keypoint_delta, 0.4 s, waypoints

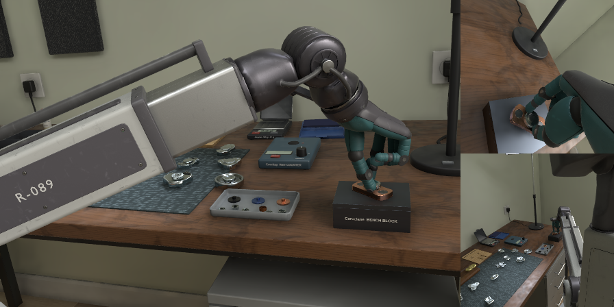R 191 281 670, -1 100 1, 91 0 42, 0, tips 2 35 122, 28 57 121, 7 37 87, -9 32 79, -18 32 70. Base. Camera 348, -3 31 95, 100 10 0

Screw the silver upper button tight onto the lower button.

R500501500t513506497i493495498m500500500l500500500 B500500500
